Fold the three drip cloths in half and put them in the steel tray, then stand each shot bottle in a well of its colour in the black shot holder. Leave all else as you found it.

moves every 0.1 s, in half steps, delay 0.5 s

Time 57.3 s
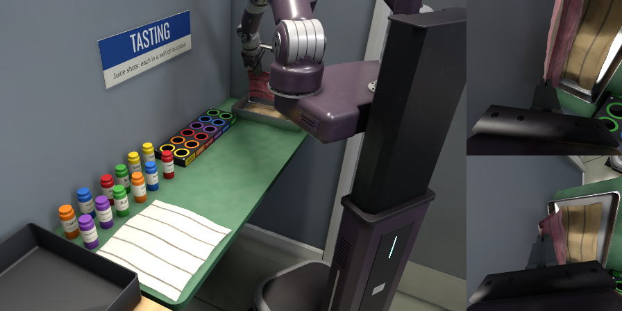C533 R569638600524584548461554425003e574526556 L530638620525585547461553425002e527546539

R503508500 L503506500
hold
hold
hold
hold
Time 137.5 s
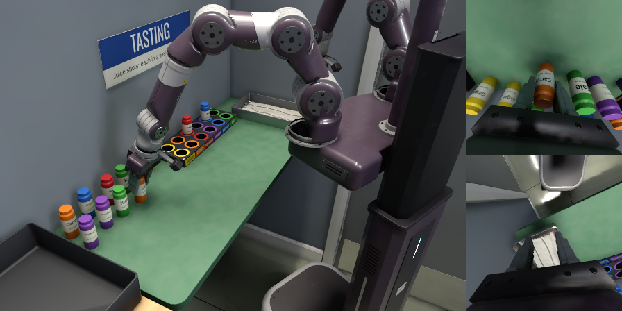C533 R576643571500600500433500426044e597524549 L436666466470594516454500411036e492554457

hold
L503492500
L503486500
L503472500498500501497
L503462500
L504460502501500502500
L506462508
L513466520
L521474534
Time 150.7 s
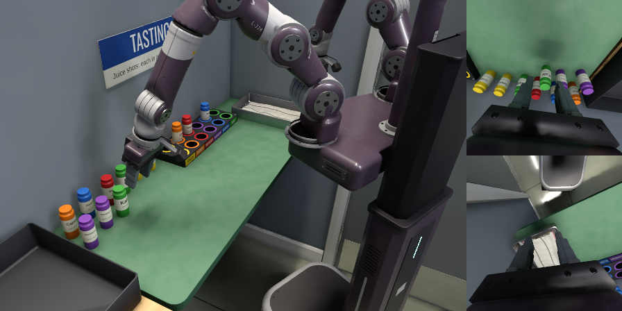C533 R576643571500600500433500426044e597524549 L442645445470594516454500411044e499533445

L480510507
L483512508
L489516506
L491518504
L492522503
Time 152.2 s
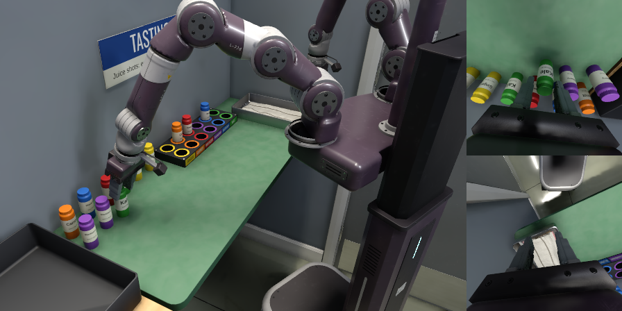C533 R576643571500600500433500426044e597524549 L429659450470594515454500411041e486547447

L501504502
hold
hold
hold
L502496499500500500497
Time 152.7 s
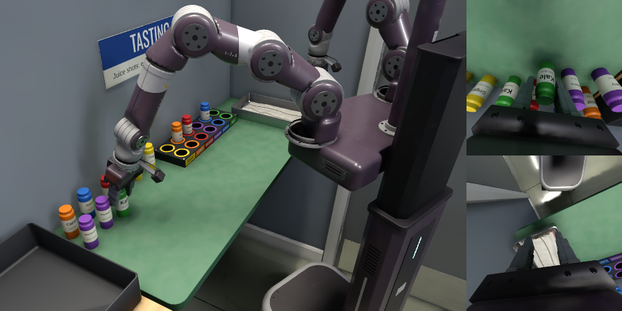C533 R576643571500600500433500426044e597524549 L427665451470594515454500411041e483553448

hold
L504498499500500500497
hold
L503498500500500500497
hold
L503498500501500502497
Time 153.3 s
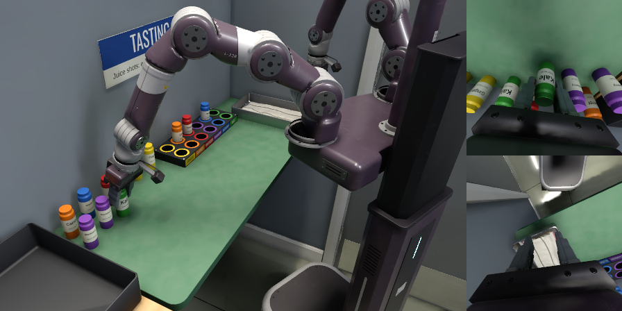C533 R576643571500600500433500426044e597524549 L427665451470594515454500411038e483553448

hold
hold
hold
hold
hold
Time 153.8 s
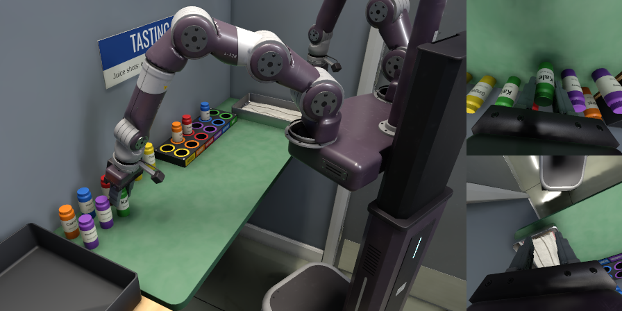C533 R576643571500600500433500426044e597524549 L427665451470594515454500411034e483553448

L503494500
L503490500
L500482500
L502476499
L503468500
L503460500
L503456500
L503450500
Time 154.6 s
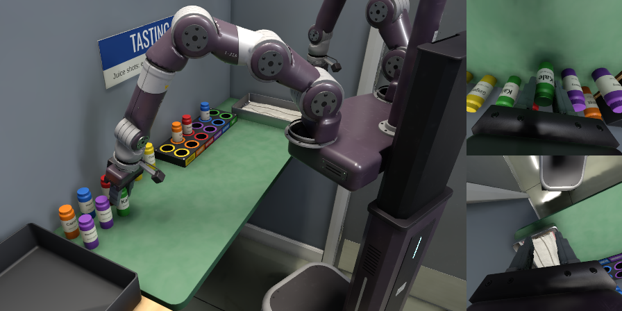C533 R576643571500600500433500426044e597524549 L427664451470594516454500411034e483553448

L502440509
L504432522
L509434536
L513442548
L517460555501500502500
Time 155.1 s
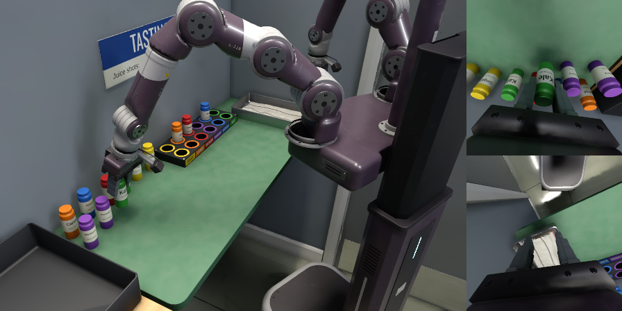C533 R576643571500600500433500426044e597524549 L427656451470594515454500411034e487546448

L519482558
L521492562
L525492566
L530492573
L532492576
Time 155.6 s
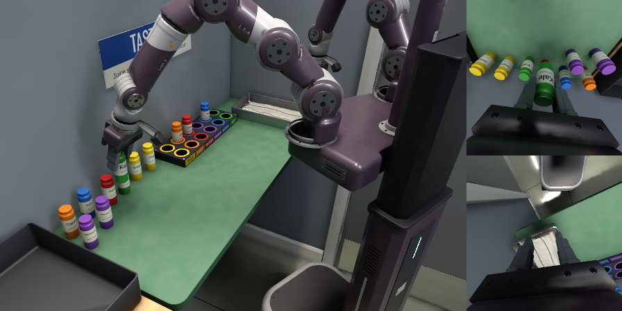C533 R576643571500600500433500426044e597524549 L428639458470594515454499411034e494535454

L532494579
L534494582502502499500
L535492584
L538494587
L538496587503500500500
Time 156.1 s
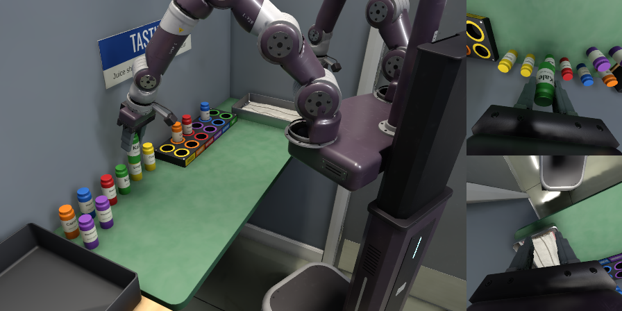C533 R576643571500600500433500426044e597524549 L434637476469594515455499411034e499531463

L538496587
L539496586
L540496583
L539496581502502499500
L538498577
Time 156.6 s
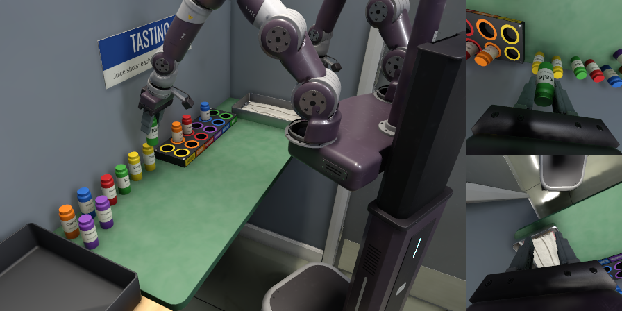C533 R576643571500600500433500426044e597524549 L443636499470594515454499411034e504529475

L539500576
L541500577
L540498580
L542498579
L543500580
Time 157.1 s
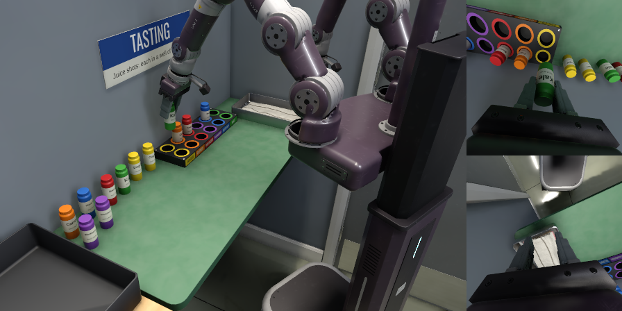C533 R576643571500600500433500426044e597524549 L453635522469594515454499411034e509530487

L542500579
L541502577
L539502576
L538502574
L537502572
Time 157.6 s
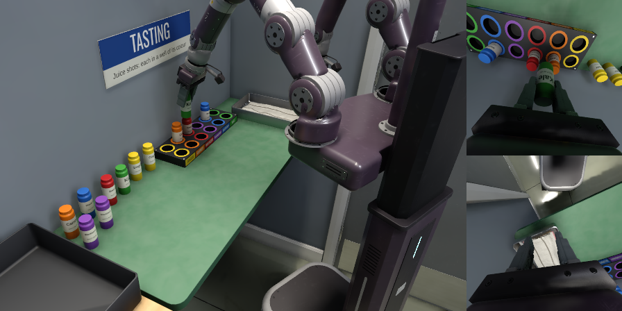C533 R576643571500600500433500426044e597524549 L463636544469594515454499411034e515533499

L535502569
L532502566
L527504562
L523508558
L518522557
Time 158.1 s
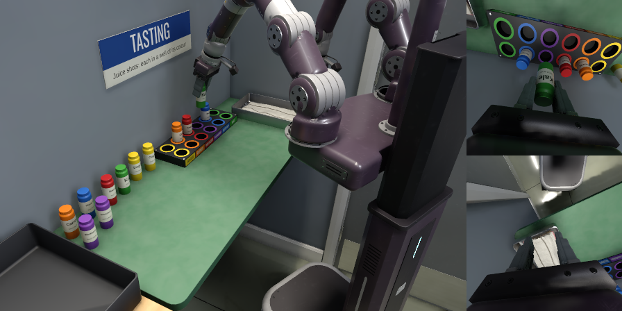C533 R576643571500600500433500426044e597524549 L474637566469594515455499411034e521540511

L510536553
L502542539
L498544524
L497540510
L497534502
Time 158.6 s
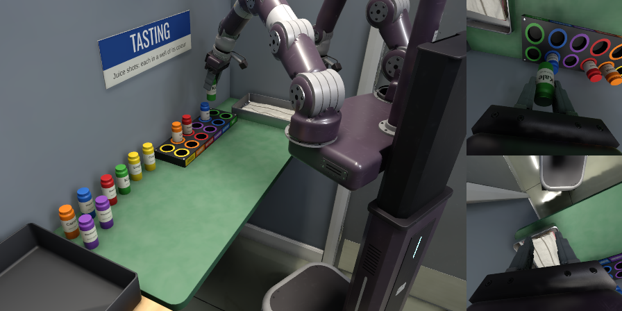C533 R576643571500600500433500426044e597524549 L482638584469594515455499411034e525550521

L499526498
L500520497
L500514497
L499508498
hold
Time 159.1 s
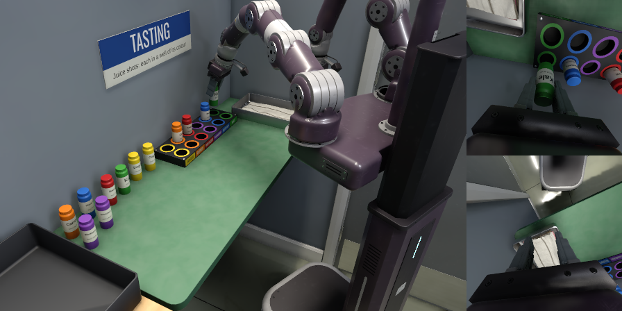C533 R576643571500600500433500426044e597524548 L483650594469594515454499411034e524564528

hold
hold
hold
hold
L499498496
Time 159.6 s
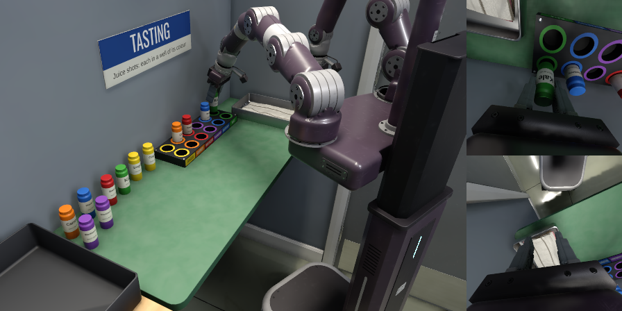C533 R576643571500600500433500426044e597524549 L482656594469594515454500411034e524568529

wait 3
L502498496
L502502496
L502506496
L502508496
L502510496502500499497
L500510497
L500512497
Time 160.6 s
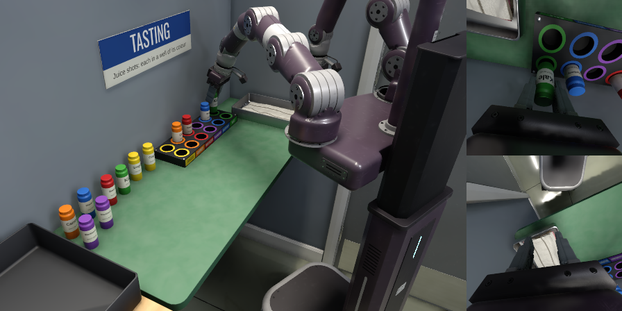C533 R576643571500600500433500426044e597524549 L482656594469594516454500411034e524568529

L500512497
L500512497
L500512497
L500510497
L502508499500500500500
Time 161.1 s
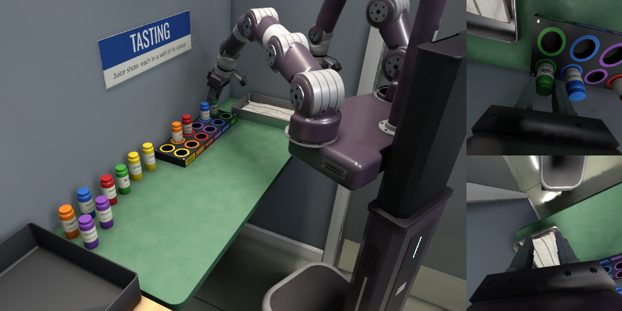C533 R576643571500600500433500426044e597524549 L482658594470594516454501411034e523569529

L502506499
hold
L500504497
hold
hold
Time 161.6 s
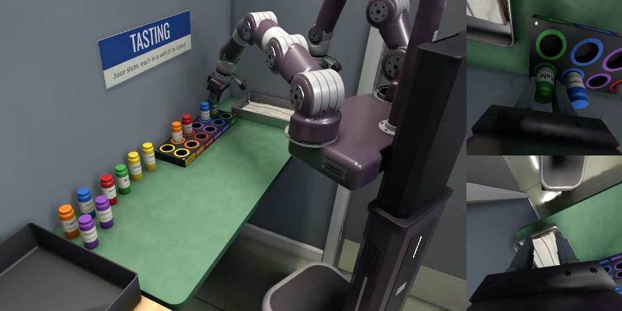C533 R576643571500600500433500426044e597524549 L482662594470594516454500411034e523572530

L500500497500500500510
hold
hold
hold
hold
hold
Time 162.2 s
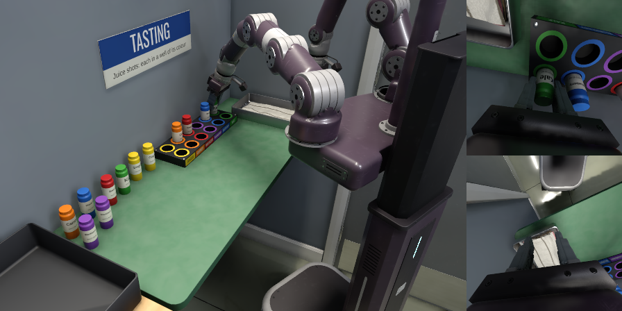C533 R576643571500600500433500426044e597524549 L482663594470594516454500411034e523573530

L503496498
L503490498
L506482495
L508474494
L511466492
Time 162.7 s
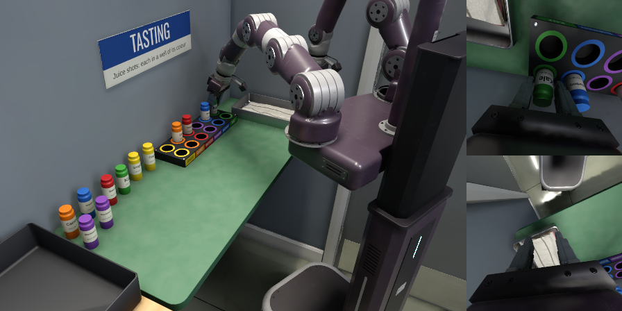C533 R576643571500600500433500426044e597524549 L482663594470594516454500411044e523573530

L513460490
L512450486
L510444480
L502450473
L494464465
